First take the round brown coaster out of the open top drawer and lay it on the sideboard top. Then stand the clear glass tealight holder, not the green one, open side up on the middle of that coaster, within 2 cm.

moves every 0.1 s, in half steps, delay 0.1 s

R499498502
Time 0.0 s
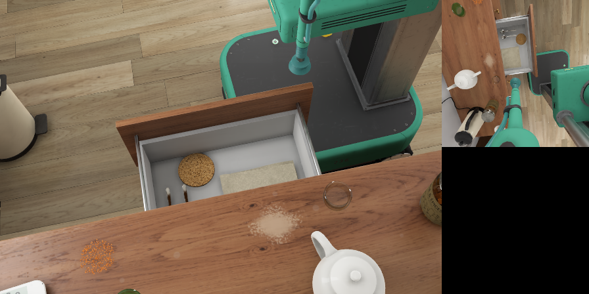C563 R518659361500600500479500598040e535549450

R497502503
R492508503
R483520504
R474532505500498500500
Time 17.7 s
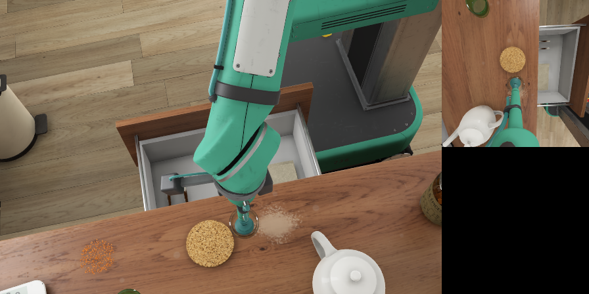C563 R493712316501600501470499595000e517582394

R435510484
R455518488
R474520494
R492516499
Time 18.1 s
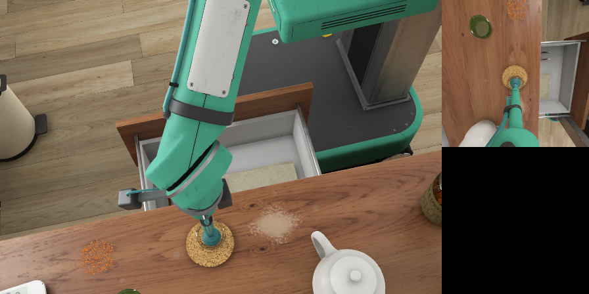C563 R480715313501600501470499596000e510589390

R499508502
hold
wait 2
R500500500
R500504500
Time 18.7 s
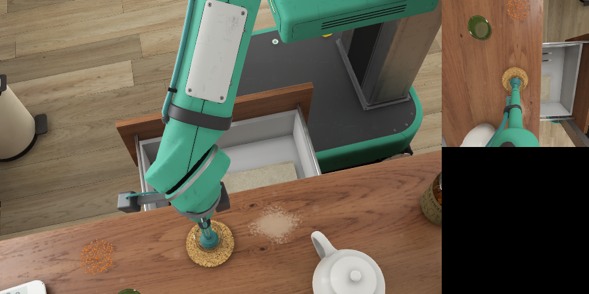C563 R480717313500600501470499595000e509590389

R500508500
R500508500
R500508500
R500508500
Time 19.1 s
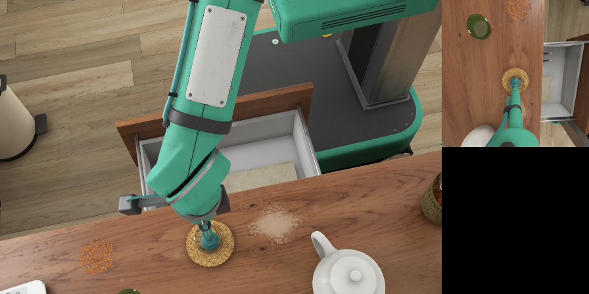C563 R480719313500600501470499595000e509591388

R500510500
R499510502
R499498502
hold
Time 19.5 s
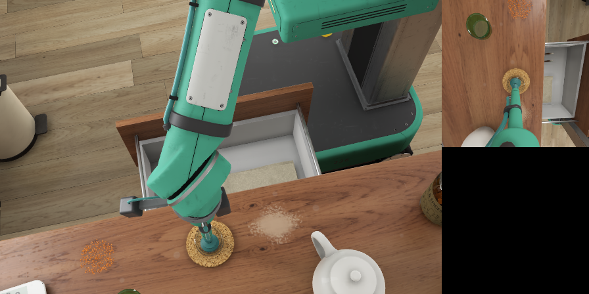C563 R480720312500600500470500595000e509592388

hold
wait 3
R501498503500500500530
hold
hold
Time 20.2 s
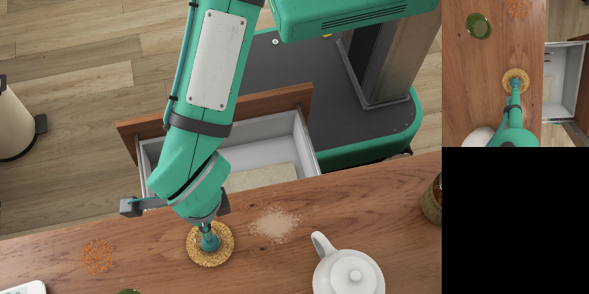C563 R480720312500600501470500595000e509592388

hold
hold
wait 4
R499490502
R499482502
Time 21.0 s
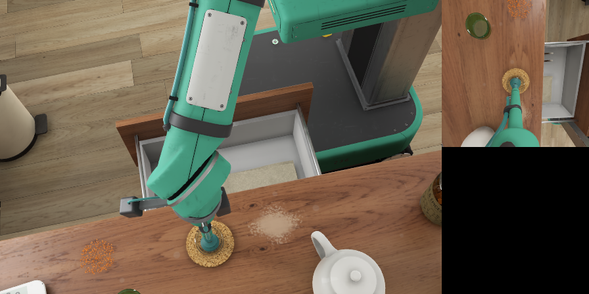C563 R480720312500600501470499595040e509592388

R499466502
R499450502
R500432500
R501420503
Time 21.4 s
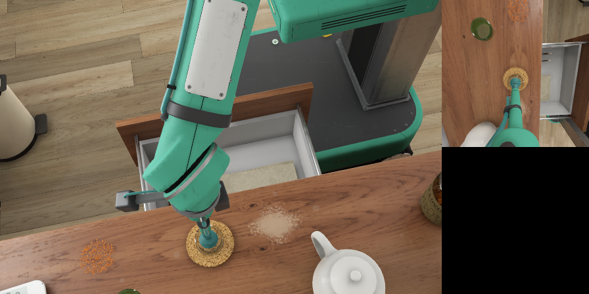C563 R480713312500600500470500596040e509588390

R501412503
R499412502500500500500
R500424500
R502440501
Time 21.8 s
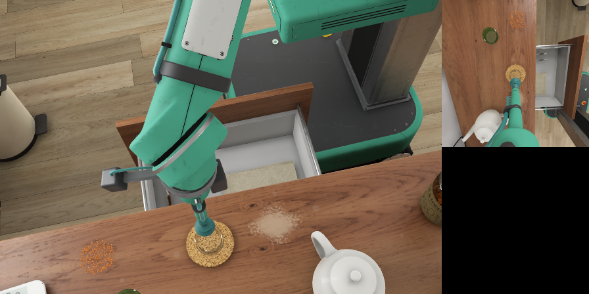C563 R480695312500600500470500595040e511580395

R499458502
R499474502
R499486502
hold
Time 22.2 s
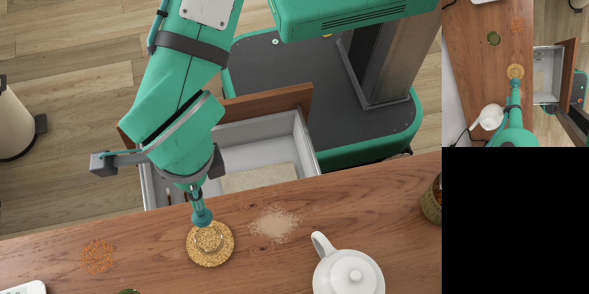C563 R480686312500600500470500595040e512577398

hold
hold
hold
hold
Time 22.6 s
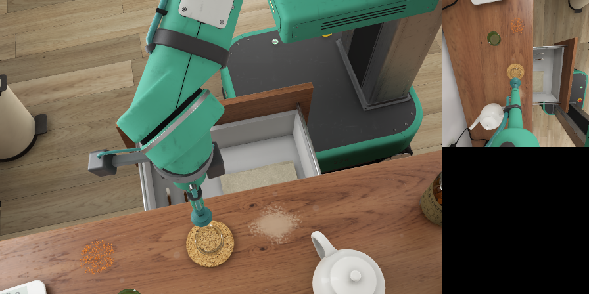C563 R480685312500600500470500595040e512577398

hold
hold
hold
hold
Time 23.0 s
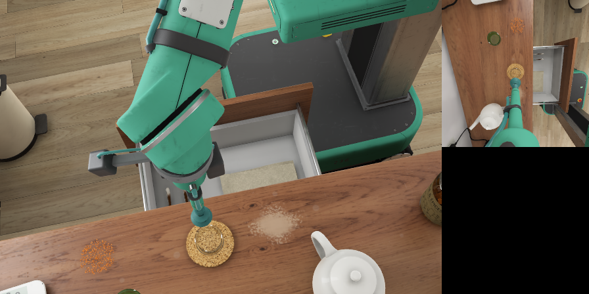C563 R480685312500600500470500595040e512577398

done
